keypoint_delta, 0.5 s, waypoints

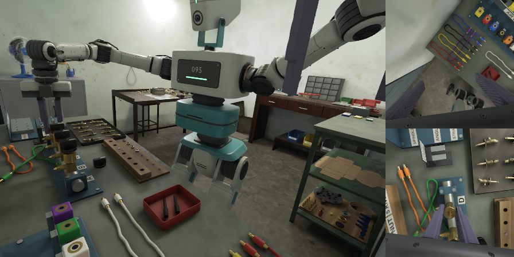R -468 262 657, 0 100 0, 90 0 43, 28. L 207 20 278, 0 100 0, -100 0 0, 128. Base. Camera 1195, 2 32 95, 100 -8 0

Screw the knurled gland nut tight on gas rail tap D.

R500500500523500522477500478 L500500500 B500500500
